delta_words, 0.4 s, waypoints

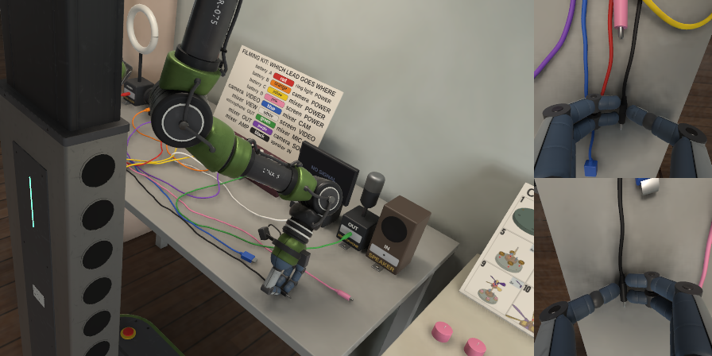R 164 742 791, 1 100 -1, 62 0 79, 7, tips 0 -12 129, 12 11 131, -12 11 131. L -390 742 1299, 0 100 0, -67 0 -75, 7, tips 0 13 129, 12 -12 130, -12 -12 131. Base. Camera 742, 9 50 86, 98 -18 0

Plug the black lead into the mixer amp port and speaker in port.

R down 1 close 7t500510494i500492496m500492496 L right 0 close 7t500491496i500508498m500507498
